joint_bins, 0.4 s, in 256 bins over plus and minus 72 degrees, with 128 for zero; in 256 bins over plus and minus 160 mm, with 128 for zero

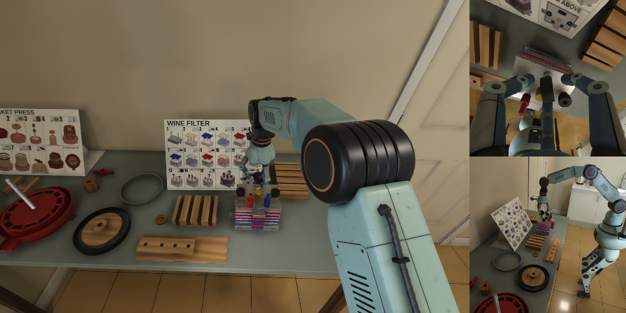R joints -14 41 66 -2 67 113, 600 144 1027, 0 -1 -100, -15 -99 1, 50, tips 0 -33 147, 29 17 146, -29 17 146. Torso joints 304. Base. Head 1 40. Camera 55 212 1567, 77 2 -64, 3 -100 0

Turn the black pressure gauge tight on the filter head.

128 128 128 128 129 83 90 128 128 128 128 128 128 128 128 128 128 128 128 128 128 128
